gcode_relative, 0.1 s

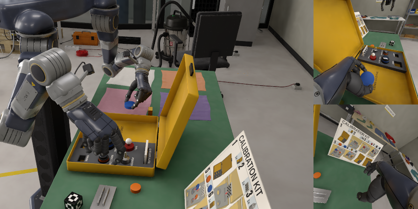R 480 -470 293, 0 0 -100, 100 0 0, 62, tips 15 8 125, 23 85 125, 6 85 125, -10 40 66, -22 39 60. L 299 40 122, -32 -47 -82, -84 55 0, 27, tips 15 -17 124, 15 -74 125, 6 -45 63, -10 -42 56, -22 -42 51. Base. Camera 801 -965 771, -31 81 -50, 92 39 6

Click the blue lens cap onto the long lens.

T1 G91 G1 X0.0 Y0.0 Z0.0 A0.0 B0.0 C0.0 S62.0
T2 G91 G1 X-1.1 Y-22.1 Z-1.0 A-0.2 B0.1 C0.8 S12.4
